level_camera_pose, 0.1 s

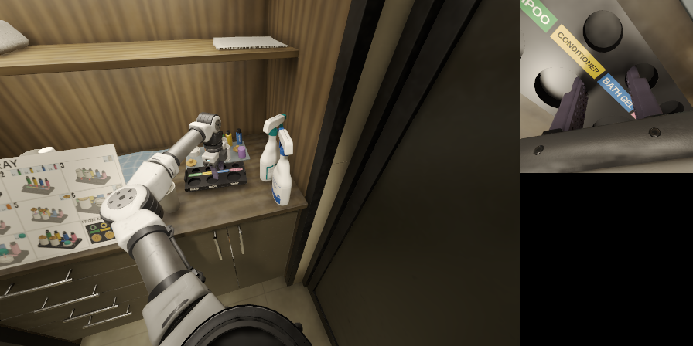R -171 529 594, 0 100 0, 28 0 96, 41. Base. Camera 649, 0 67 74, 100 0 0
R457632399500600500528500596041 B500500500

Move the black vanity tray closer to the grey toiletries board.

R456635402500600500528500596030
